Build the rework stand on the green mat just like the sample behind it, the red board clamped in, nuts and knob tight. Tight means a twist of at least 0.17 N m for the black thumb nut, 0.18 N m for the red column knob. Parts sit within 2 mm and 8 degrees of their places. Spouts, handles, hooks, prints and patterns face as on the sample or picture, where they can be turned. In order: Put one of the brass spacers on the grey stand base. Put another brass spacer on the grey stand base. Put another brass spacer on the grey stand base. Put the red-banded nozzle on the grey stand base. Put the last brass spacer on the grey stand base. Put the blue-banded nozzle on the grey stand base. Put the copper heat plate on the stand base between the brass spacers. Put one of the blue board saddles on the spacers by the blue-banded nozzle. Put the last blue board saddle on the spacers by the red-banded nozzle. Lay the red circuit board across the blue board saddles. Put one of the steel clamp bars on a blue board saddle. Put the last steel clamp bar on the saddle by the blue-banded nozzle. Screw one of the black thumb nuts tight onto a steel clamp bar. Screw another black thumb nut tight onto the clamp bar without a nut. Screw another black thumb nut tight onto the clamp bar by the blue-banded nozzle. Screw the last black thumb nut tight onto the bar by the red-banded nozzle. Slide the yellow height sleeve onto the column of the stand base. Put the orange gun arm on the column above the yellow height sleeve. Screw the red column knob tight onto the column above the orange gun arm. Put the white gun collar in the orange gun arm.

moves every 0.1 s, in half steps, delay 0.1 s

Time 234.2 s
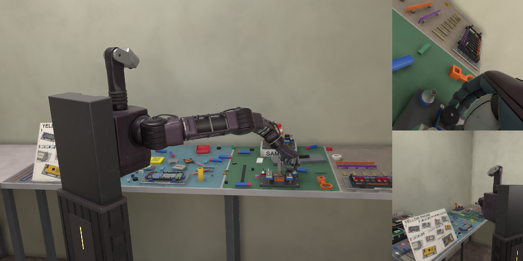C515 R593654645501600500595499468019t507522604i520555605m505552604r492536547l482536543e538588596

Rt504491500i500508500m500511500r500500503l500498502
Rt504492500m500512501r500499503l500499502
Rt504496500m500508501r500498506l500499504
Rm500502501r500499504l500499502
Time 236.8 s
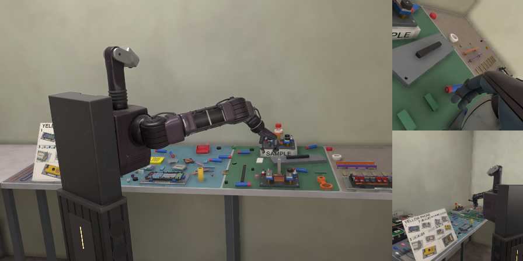C515 R575642671500600499599500511036t512514604i520563605m505564605r492534555l482533550e534580604

hold
B501500501
B504499508
R498500501 B509498520
B516497535
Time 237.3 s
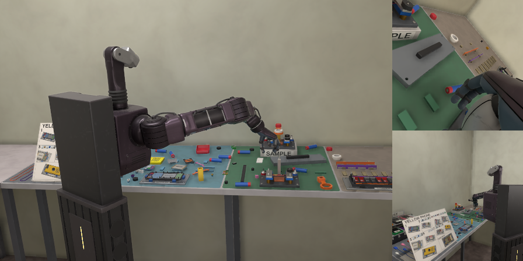C515 R574641673500600500599500512036t512514604i520563605m505564605r492534555l482533550e535580608

B523496549
R498500504500500500500 B528495560
R499500503 B532495568
B534495572
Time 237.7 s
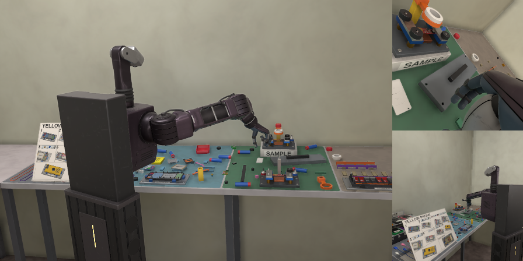C515 R567642703500600500596500527036t512514604i520563605m505564605r492534555l482533550e538580635

B535495574
B534496573
B531496567
B527496558
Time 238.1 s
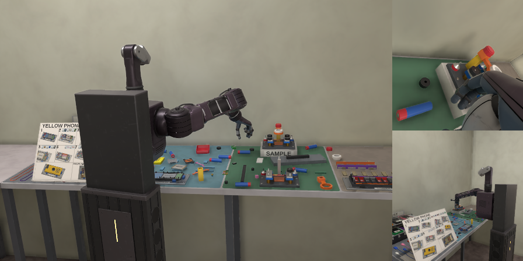C515 R549642742500600500588500547036t512514604i520563605m505564605r492534555l482533550e534580668

B522496549
B516497535
B510498521
hold
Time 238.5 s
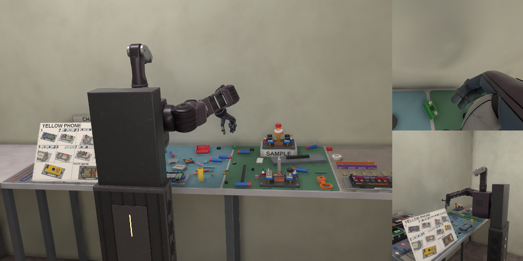C515 R533642763500600500581500558036t512514604i520563605m505564605r492534555l482533550e530579685

hold
hold
hold
hold
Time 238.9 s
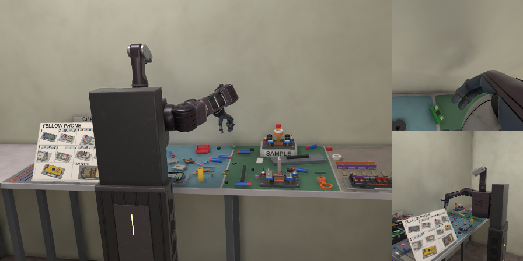C515 R533641763500600500581500559036t512514604i520563605m505564605r492534555l482533550e530580685

hold
hold
hold
R482518505500494500500
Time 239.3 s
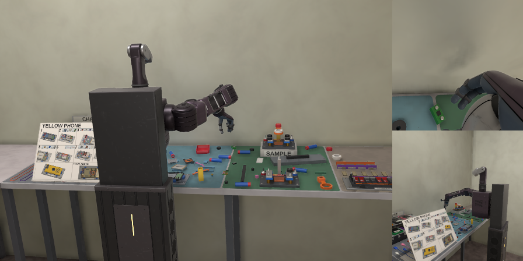C515 R533642763500600500581500559036t512514604i520563605m505564605r492534555l482533550e530580685

R465540512500486500500
R452556519500482500500
R453560520500484500500
R466558514502488499500
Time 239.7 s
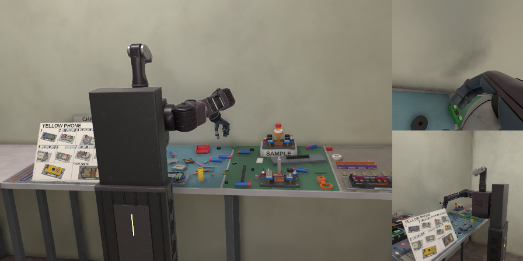C515 R524652767500600499574500567036t512514604i520563605m505564605r492534555l482533550e525586689

R483548504502492499500
R496528498
R499508498501498502500
hold
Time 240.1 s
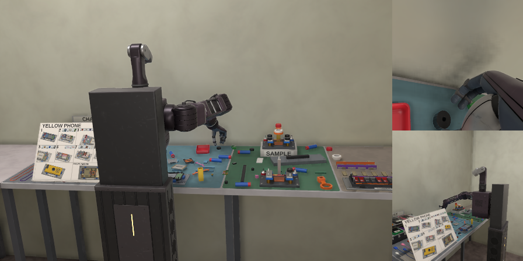C515 R523659768500600500571500570036t512514604i520563605m505564605r492534555l482533550e524591690

hold
R496504498
R497510499
R499520498
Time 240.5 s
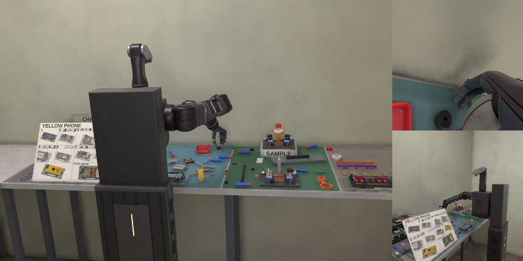C515 R522660768500600500571500570036t512514604i520563605m505564605r492534555l482533550e524592690

R499524498
R496522498e491508504
R497512499
hold
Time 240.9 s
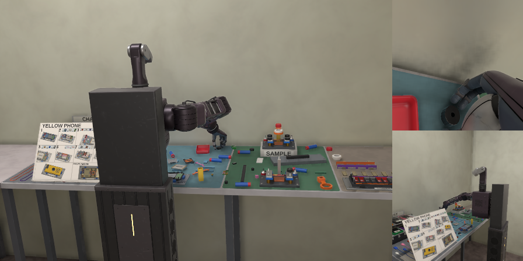C515 R522665768499600500571500570036t512514604i520563605m505564605r492534555l482533550e522594690

R499500498
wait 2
Rt500504500i500496500m500495500
R498498497
Rt500504500i500496500m500495500
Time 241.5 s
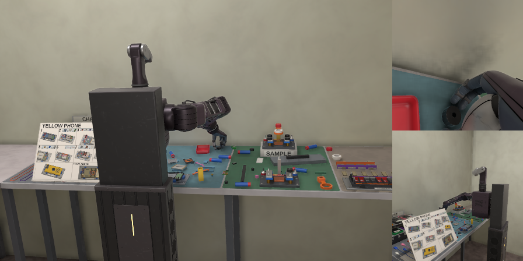C515 R522665768499600500571500570030t512517604i520560605m505560605r492534555l482533550e522594690

R501498497t500503500i500496500m500495500
Rt500503500i500496500
Rt500503500
hold
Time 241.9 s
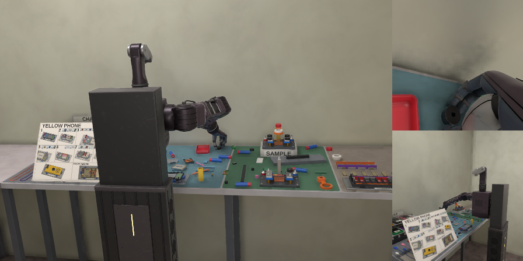C515 R523665768500600500571500570022t513520604i520556605m505555605r492534555l482533550e522594690

Rt500503500
Rt500504499i499498499m500497499
Rt501511498i499494499m500494498r500500498l500500498
Rt502516496i499492498m500492497l501500498
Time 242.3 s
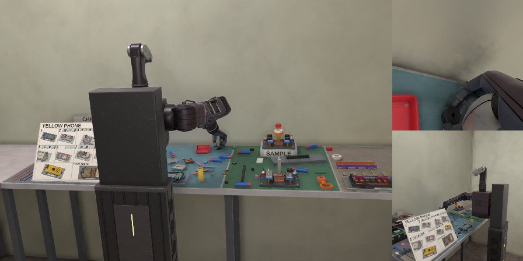C515 R523665768500600500571500570019t513523604i520555605m505554605r492534555l482533550e522594690

Rr500500497
Rt501514496i499492498m500492497l501500498
Rt501511497i499493498m500494498r500500498
Rt500508498i499495499m500495499r500500498l500500498
Rt500506498i499496499m500496499r500500498l500500498
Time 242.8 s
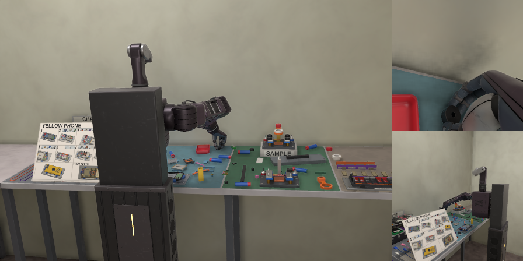C515 R523665768500600500571500570018t513524604i520554605m505553605r492534552l483533547e522594690

Rt500505499i499497499m500497499r500500498
R497486495499494498500t500503499i500498499m500498499r500501498l500501499
R492462488499482498500t500503500i500498500r500501499
R488448472500468500500r500501500l500501501
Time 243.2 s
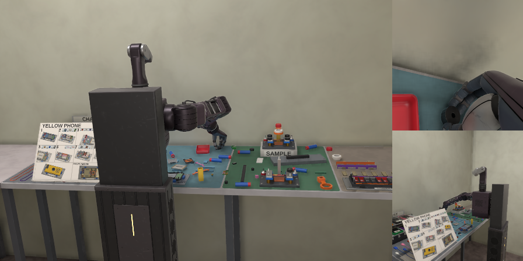C515 R522663767500600500569500573019t512522604i520555605m505553605r492534549l482533545e525591689

R478448447500452500500t500505499
R469456431499442498500t500504499
R465460425499438498500t500503499m500499500r500500501e566456437
R465464425498438501500t500502500i500499500e557464439
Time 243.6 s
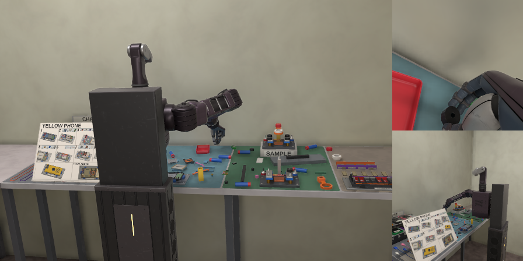C515 R518653756501600500539499592019t512522604i520555605m505553605r492535550l482534546e540581678

R467466428498440501500t500501500r500500502l500499501e550470439
R471468433497440499500m500499500e542472442
R471470437497438499500r500499502l500500502e537486445
R472470442499440498500e536498446
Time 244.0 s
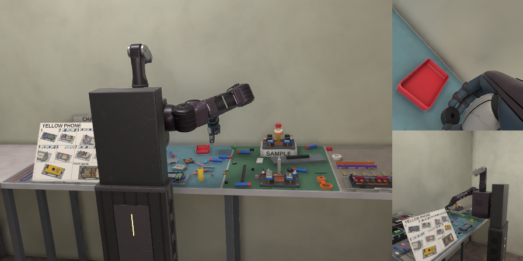C515 R512646742502600500496500600020t512521605i520555606m505554606r492535552l482533547e549576666

R475474447500446500500t501501500r500500502e527496455
R480480460500460500500
R489490481498480501500l501499501
hold
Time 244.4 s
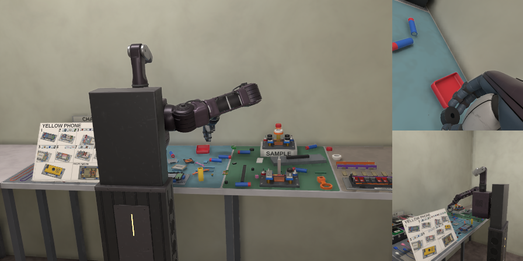C515 R508641732503600501463500593021t513521605i520555606m505554606r492534554l482534548e553575659

Rt500501500
hold
hold
Rr500499501 B500500499
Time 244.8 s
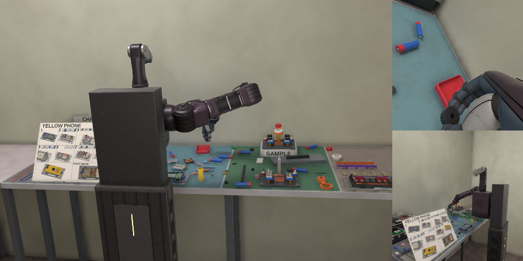C515 R508641732502600500462500593021t513520605i520554606m505553606r492534554l483533549e553575659

B497497492
Ri499500500 B492493480
B487488465
B481484451
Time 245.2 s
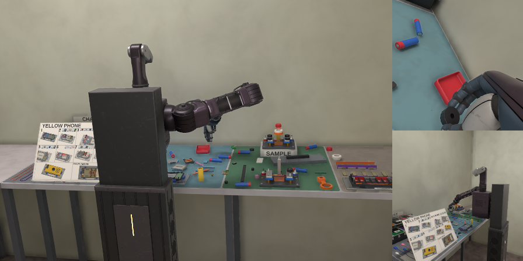C515 R514642728502600500466501594021t513521605i520555606m505553606r492534555l483533549e558575649

B477480440
B474478432
B472477427
B471477426
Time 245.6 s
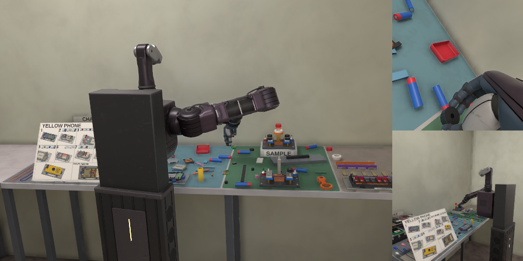C515 R540641701502600500484500599021t513521605i519555606m505553606r492533555l483533549e569575614

B472477428
B475479433
B478481440
B482484451
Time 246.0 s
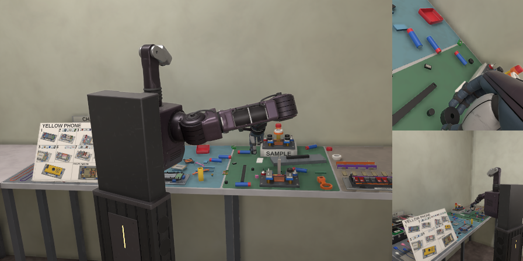C515 R563641665502600500505500600021t513521605i519555606m505553606r492533555l483533549e574575576

B487488465
B492493480
R499500506499500498500
hold
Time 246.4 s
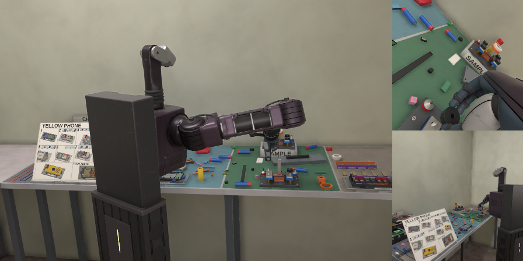C515 R571641648502600500514500599021t513521605i519555606m505553606r492533555l483533549e573575563

hold
hold
hold
hold
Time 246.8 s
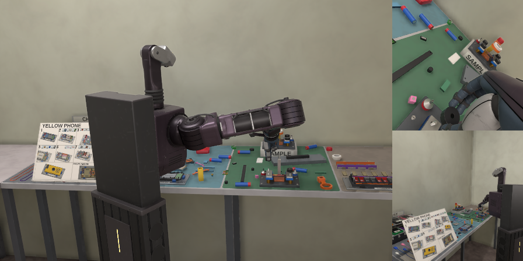C515 R571641649502600499513501599021t513521605i519555606m505553606r492533555l483533549e573575563

hold
hold
R497504499499472498500
R498508501499442498500
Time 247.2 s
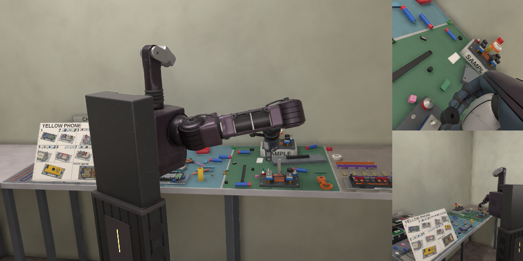C515 R571642649503600499506501600021t513521605i519555606m505553606r492533555l483533549e573575563

R499510503500430500500
R498512504502430499500
R497512502502430499500
R496512501502428499500
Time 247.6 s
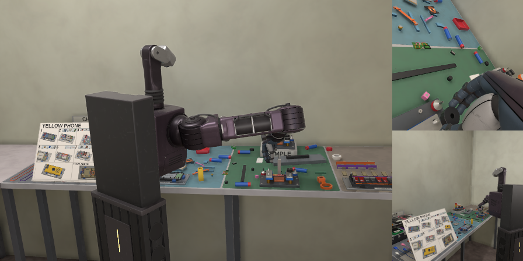C515 R571644649503600501457501590021t513521605i519555606m505553606r492533555l483533549e574582566

R496512501502428499500
R497514499501430497500e499524544
R497518499501442497500e496516544
R497520499502456499500
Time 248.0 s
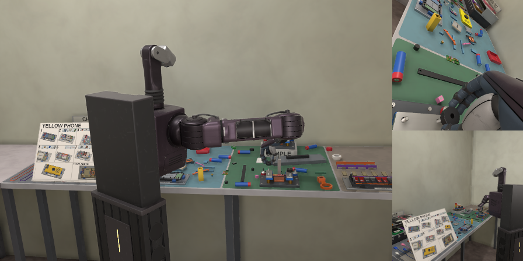C515 R571647649503600503420501560021t513521605i519555606m505553606r492533555l483533549e574588574

R497514499500474500500
hold
hold
hold
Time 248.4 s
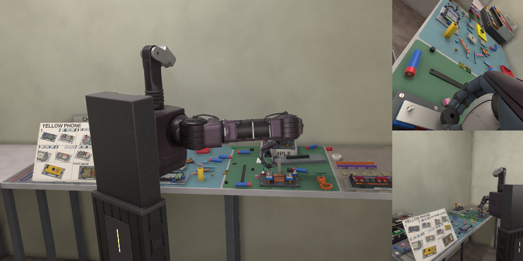C515 R571649649502600503414500551021t513521605i519555606m505553606r492533555l483533549e573590577

R498502504493500500500
R497504507485500503500
R497506507488500504500
R498508501
